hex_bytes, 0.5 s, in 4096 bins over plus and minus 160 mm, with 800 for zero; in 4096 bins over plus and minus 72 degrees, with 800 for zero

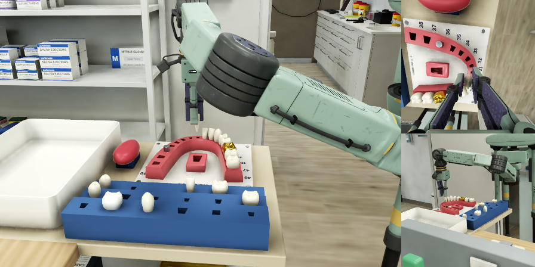R -20 307 860, 0 100 -1, 1 1 100, 16. Base. Camera 402, -1 38 92, 100 1 0

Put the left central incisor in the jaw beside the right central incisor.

7E68688B17FD7FE7F7ED3800800800
